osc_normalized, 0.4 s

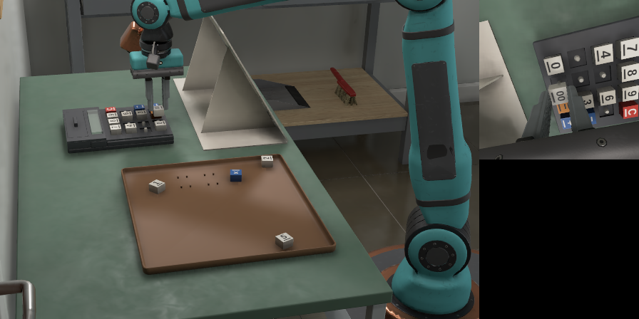R 646 -274 70, 0 0 -100, 100 4 0, 22. Base. Camera 821 1364 791, -19 -86 -46, -98 21 2

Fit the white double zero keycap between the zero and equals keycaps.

[0.005, 0.007, -0.017, 0.000, 0.000, 0.000, 1.00, 0.000, 0.000, 0.000]
